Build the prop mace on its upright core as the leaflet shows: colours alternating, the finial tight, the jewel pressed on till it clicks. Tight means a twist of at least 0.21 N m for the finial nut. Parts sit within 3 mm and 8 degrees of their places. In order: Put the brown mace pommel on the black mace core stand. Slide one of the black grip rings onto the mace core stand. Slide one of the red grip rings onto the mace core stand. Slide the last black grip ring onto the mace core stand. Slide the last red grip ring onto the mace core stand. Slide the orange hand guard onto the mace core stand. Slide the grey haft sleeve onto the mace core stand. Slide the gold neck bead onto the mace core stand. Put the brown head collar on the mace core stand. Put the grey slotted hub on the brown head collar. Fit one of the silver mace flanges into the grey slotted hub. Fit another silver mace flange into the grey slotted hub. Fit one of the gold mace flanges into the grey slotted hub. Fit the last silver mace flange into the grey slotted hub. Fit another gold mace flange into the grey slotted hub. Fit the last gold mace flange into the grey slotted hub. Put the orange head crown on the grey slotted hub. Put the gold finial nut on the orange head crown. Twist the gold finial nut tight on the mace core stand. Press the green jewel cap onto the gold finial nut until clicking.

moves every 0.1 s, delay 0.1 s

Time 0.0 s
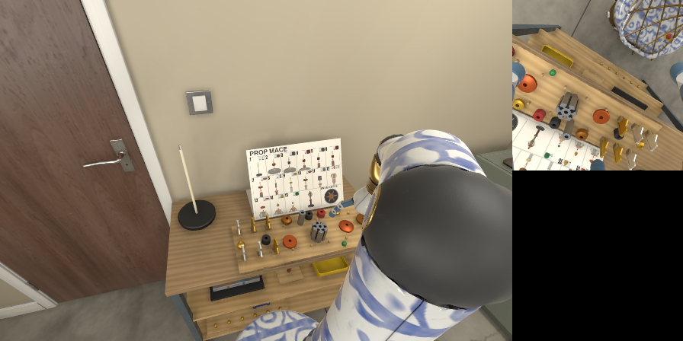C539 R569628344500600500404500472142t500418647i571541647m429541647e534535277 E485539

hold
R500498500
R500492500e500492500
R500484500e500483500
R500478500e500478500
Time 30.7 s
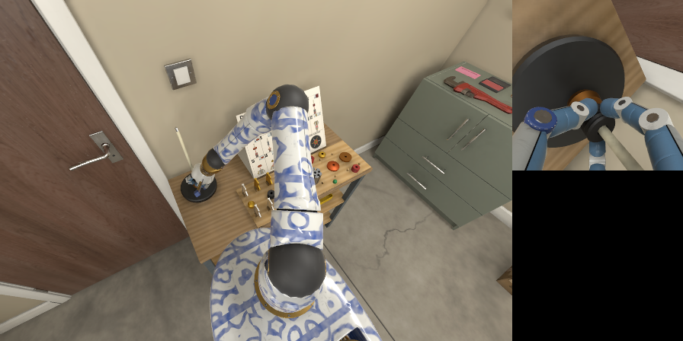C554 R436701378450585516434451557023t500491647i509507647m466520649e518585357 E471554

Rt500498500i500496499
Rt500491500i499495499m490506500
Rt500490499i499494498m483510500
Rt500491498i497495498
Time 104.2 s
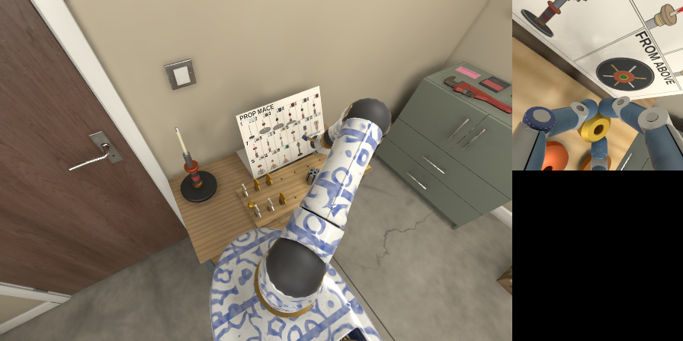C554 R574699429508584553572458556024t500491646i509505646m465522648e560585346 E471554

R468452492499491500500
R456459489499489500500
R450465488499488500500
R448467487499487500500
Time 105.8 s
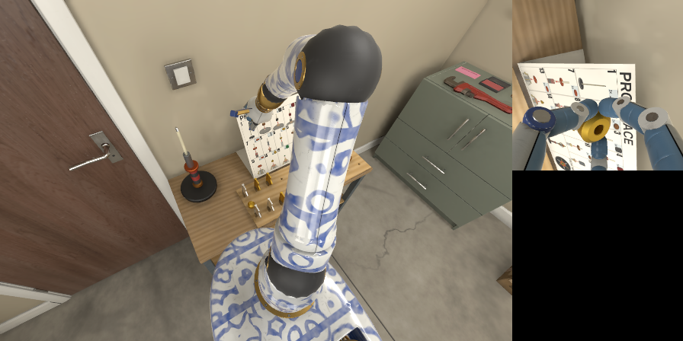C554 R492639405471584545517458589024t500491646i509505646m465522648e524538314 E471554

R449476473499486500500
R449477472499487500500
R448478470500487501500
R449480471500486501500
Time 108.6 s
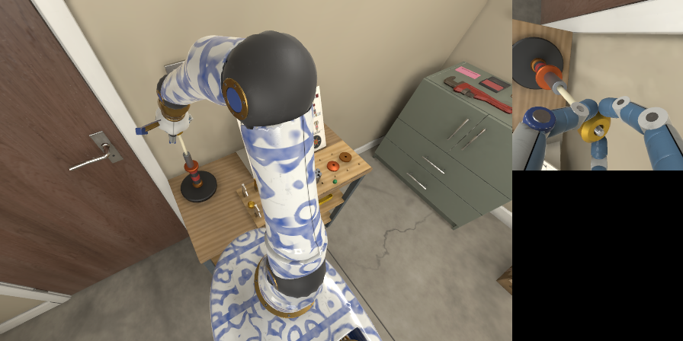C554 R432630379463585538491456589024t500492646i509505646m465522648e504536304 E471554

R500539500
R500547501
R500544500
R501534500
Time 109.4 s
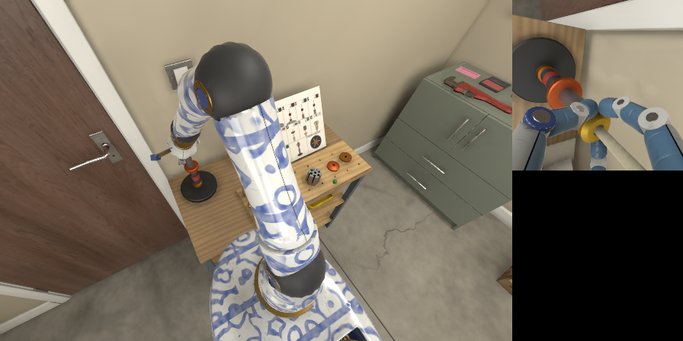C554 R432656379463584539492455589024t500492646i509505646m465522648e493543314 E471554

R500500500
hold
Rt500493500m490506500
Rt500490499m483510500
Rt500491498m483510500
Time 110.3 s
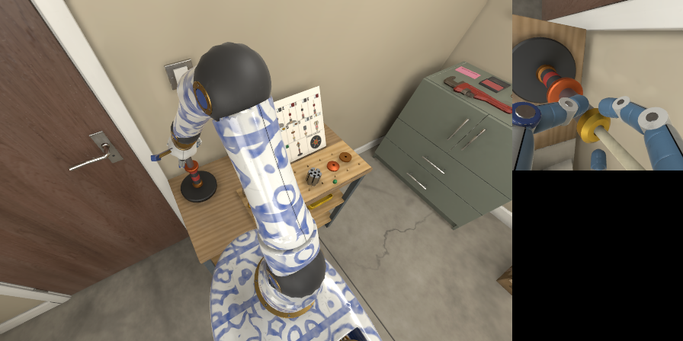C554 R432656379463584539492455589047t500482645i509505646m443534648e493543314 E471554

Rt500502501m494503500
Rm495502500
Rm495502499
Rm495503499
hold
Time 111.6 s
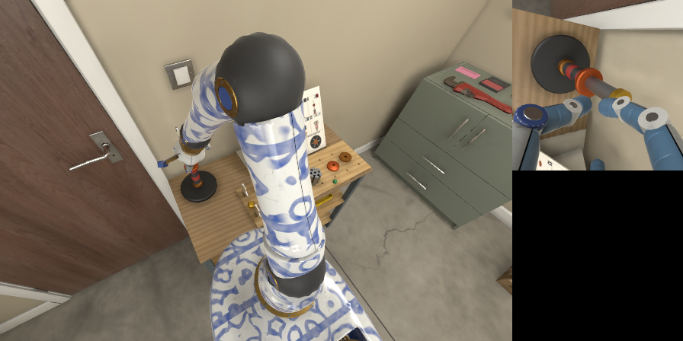C554 R444651369464585537489456589054t500485647i509505646m431540647e503537307 E471554

R553522509492489493500
R557526512491487492500
R557527514492487491500
R558527515493488491500
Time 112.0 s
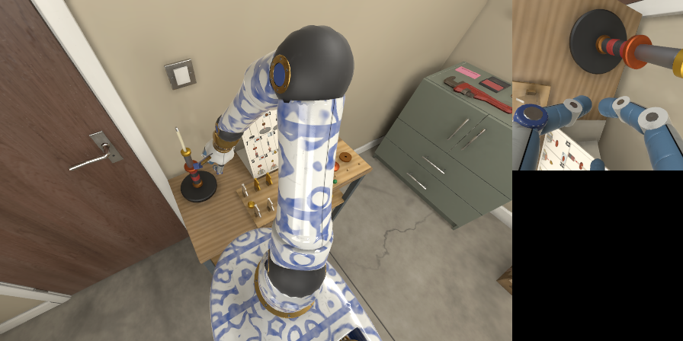C554 R466660372468592523471468590054t500485647i509505646m431540647e519540317 E471554

R557525515493488490500
R558523516493488490500
R557522517494488489500
R557521518495488489500
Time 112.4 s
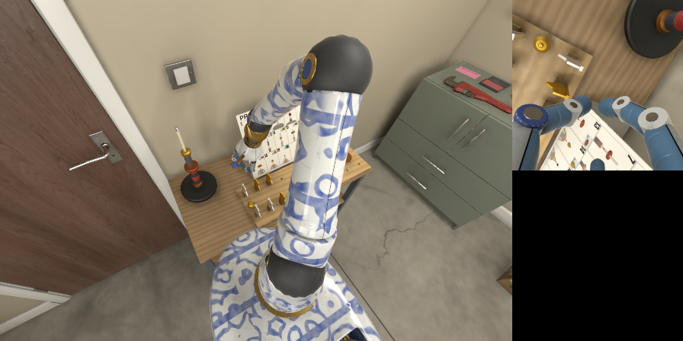C554 R491671378478597508451482586054t500485647i509505646m431540647e529547328 E471554

R557520520496488488500
R557518521496489488500
R557516522496488488500e512522518
R557514524497488488500
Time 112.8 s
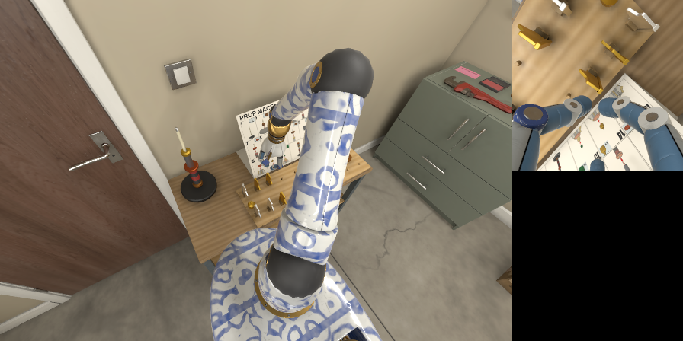C554 R515680387493600498435497576054t500485647i509505646m431540647e535556336 E471554

R557514525498488488500
R557513525499488488500
R556513525499488487500
R556512525500488487500
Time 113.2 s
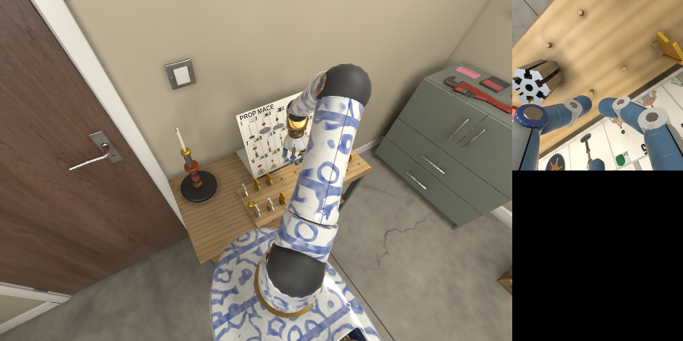C554 R541686397509599494423511563054t500485647i509505646m431540647e541566343 E471554

R556512525500488487500
R556512525501488487500
R557513525501488487500
R556513525502488488500
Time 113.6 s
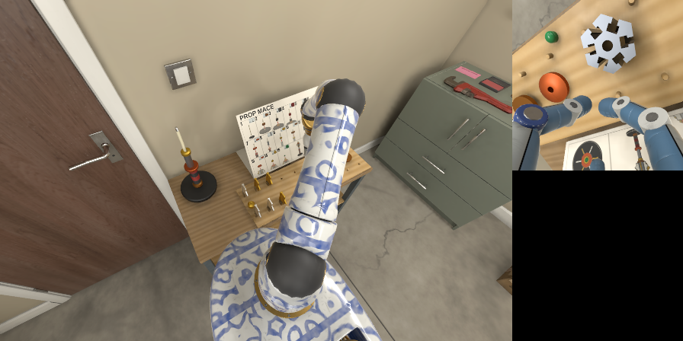C554 R565692408527596496416526548054t500485647i509505646m431540647e544577349 E471554

R557513526503487487500
R555512525503487487500
R552511524503488488500
R544509521504490490500
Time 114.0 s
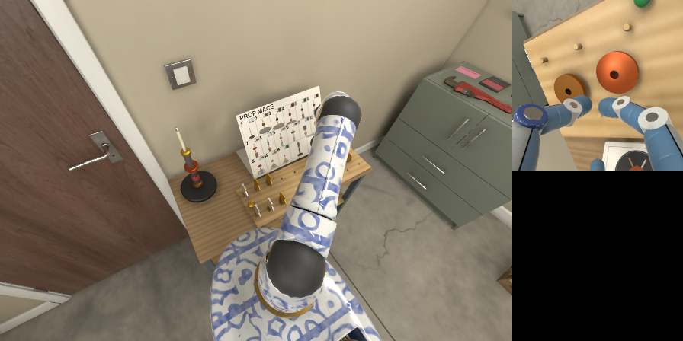C554 R590697418543590503414540533054t500485647i509505646m431540647e548591353 E471554

R533507516504492492500
R519504510503495495500
R506501506
R500499504501499499500
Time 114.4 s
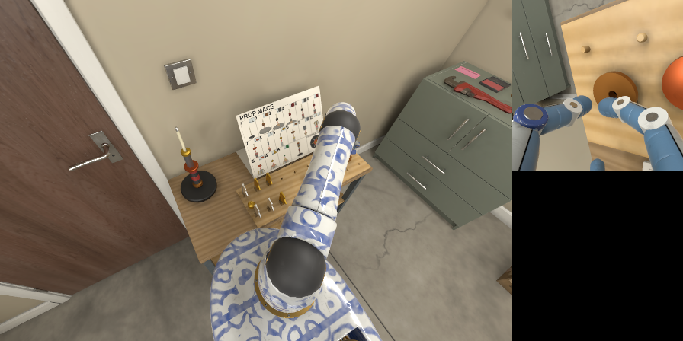C554 R605701425551585511415547525054t500485647i509505646m431540647e552601354 E471554

hold
hold
R502501491e504492497
R504503482
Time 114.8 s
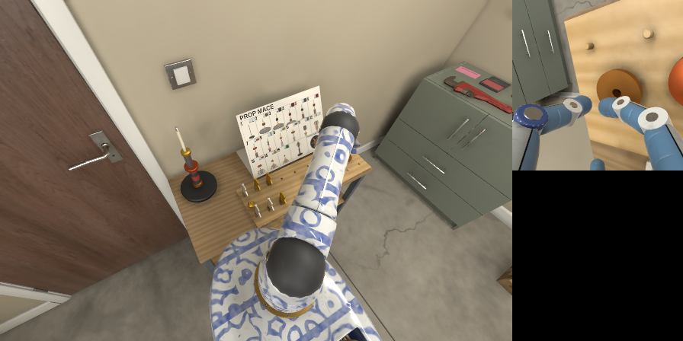C554 R605701426552585512416548524054t500485647i509505646m431540647e551601355 E471554

R506506477
R506511478
R504517485
R501521494500500500500
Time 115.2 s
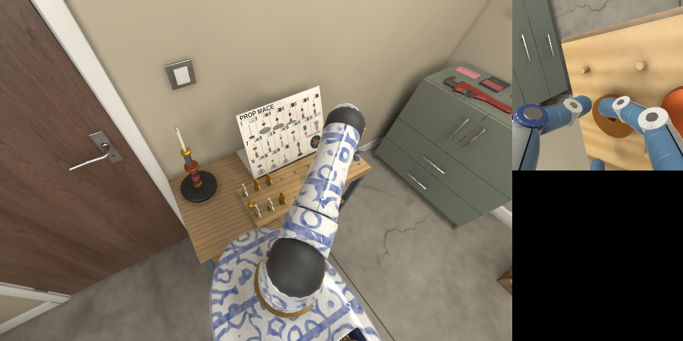C554 R608704417552585512416548524054t500485647i509505646m431540647e553596353 E471554

R499517502
R499510505
hold
hold
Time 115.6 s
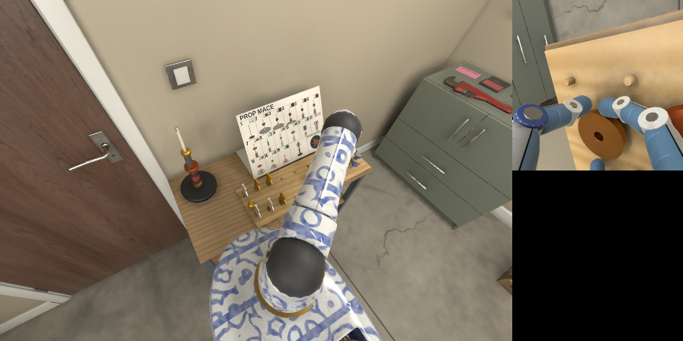C554 R608711417552585512416548524054t500485647i509505646m431540647e553602354 E471554

R500500500
hold
Rt500506500m503499500
Rm509495502
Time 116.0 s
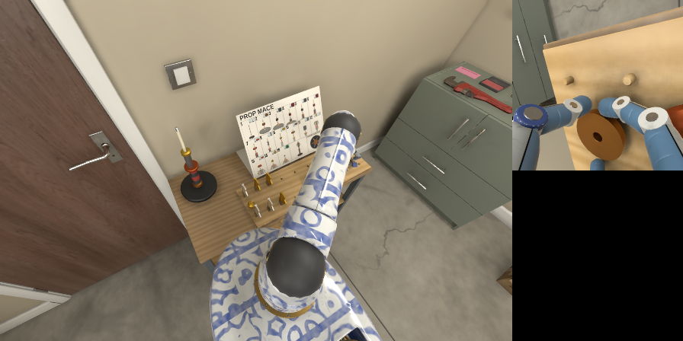C554 R608711417552585512416548524054t500485647i509505646m431540647e553602354 E471554

Rm509495502
Rt500501500m509495502
Rm508495501
Rm506496500
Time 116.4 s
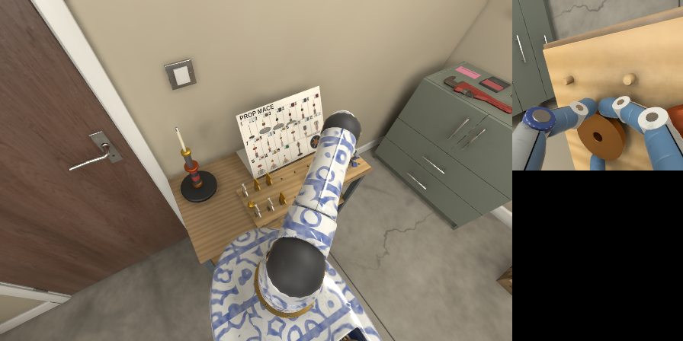C554 R608711417552585512416548524044t500490647i509505646m440535649e553602354 E471554

Rm506497499
Rm506497499
Ri498501500m507496500
Rm510494500
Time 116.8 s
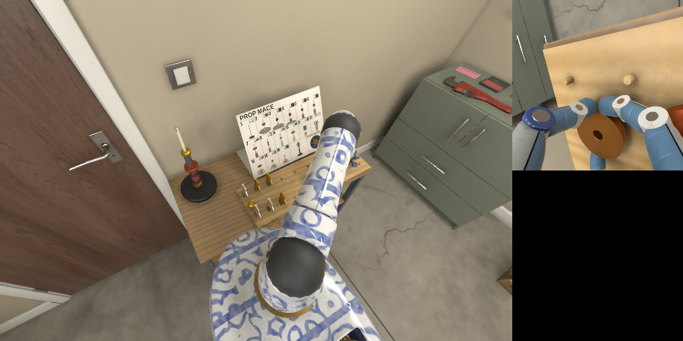C554 R608711417552585512416548524040t500490647i510504647m445532648e553602354 E471554

Rt500501500i496502500m512492500
Ri494503499m513492500
Ri492503498
R500498500
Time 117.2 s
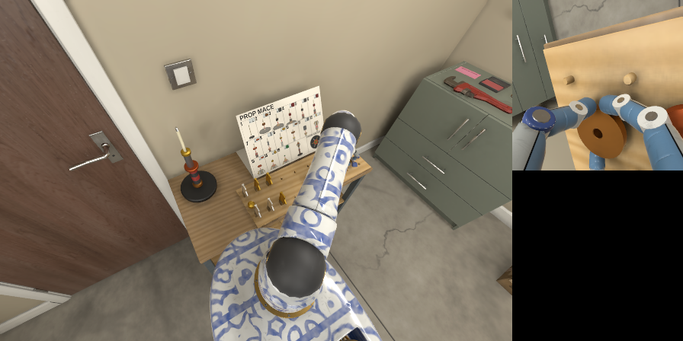C554 R608711417552585513416548524039t500490647i511504648m447530647e553602354 E471554

R500489500
R499477500
R498462499i495500497
R495451499t500500499i494501496
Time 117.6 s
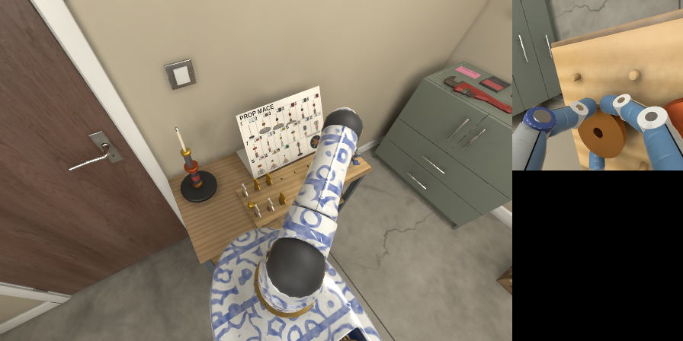C554 R608706417552585513416548524039t500490647i511505648m447529647e552598353 E471554

R482448498500498500500i492501495
R467451495499496500500i488502494
R456456493499494500500i485502494
R450460492499493500500t500500501i482502494e476456483
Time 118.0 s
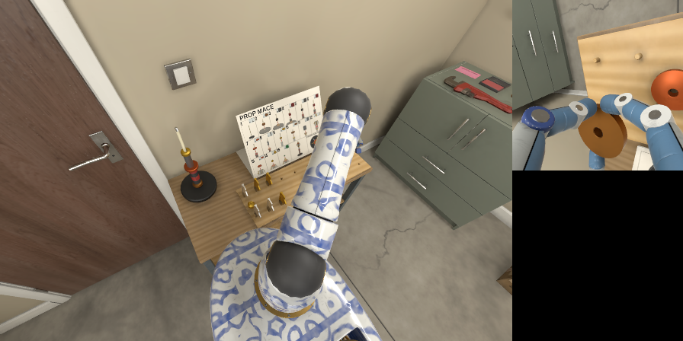C554 R600686416551585515415548522039t500490646i512505647m448529647e547579349 E471554

R448463492500493500500
R447463492499494501500
R447464492499494501500
R447463492499493500500i500501500
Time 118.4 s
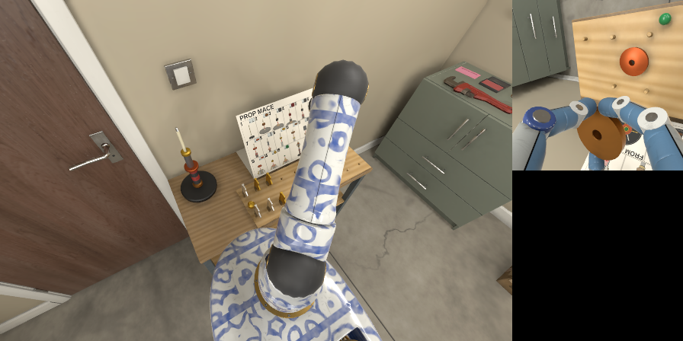C554 R579669412550584520413548513039t500490647i508505647m445530647e537561341 E471554

R447463492499493500500t500501499
R448464492499494501500i501502500
R448463492499494501500t500501498i496502498
R448464492499493500500t500500499i489502497
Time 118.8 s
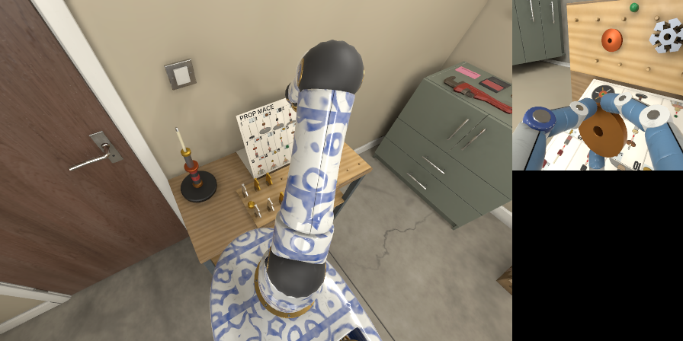C554 R556654408547584525412548504039t500491646i514505648m449528648e527549330 E471554

R446463493499493500500t500499500i483502494
R447463492499494501500
R448463492500493501500
R448463492500493500500
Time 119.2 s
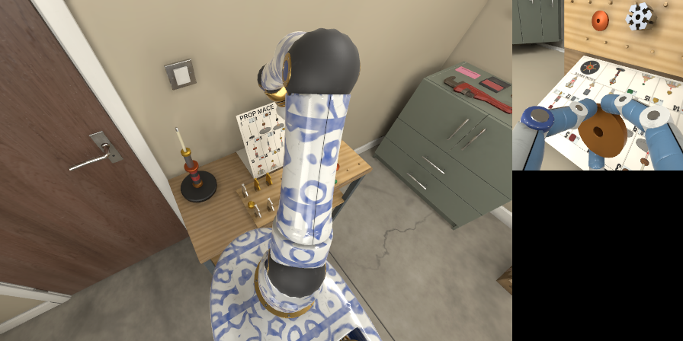C554 R534638405545585529412548495039t500490646i512505648m448529647e520541319 E471554

R447463492499493500500t500500501
R447464492499493500500
R445466491499493500500
R443469490500493501500
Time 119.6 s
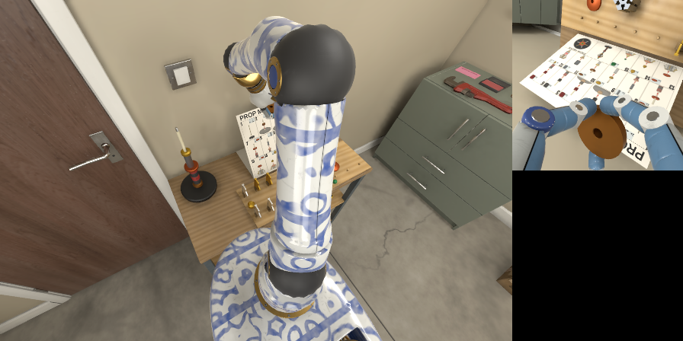C554 R512622401542585534414548486039t500490647i511505647m447529647e515537311 E471554

R441475488500493501500
R441480486500493500500i488502496
R440487484500492500500
R439493482499492500500e487505506
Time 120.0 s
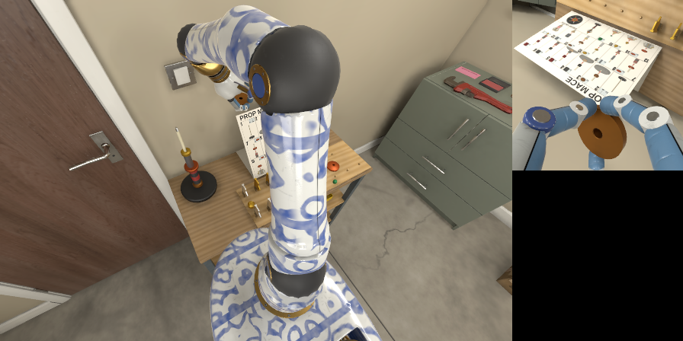C554 R488611396538584538415548477039t500490647i511505647m447529647e510536308 E471554

R440500481499493500500
R441506480500493501500
R441511478500493501500
R443514478500493500500
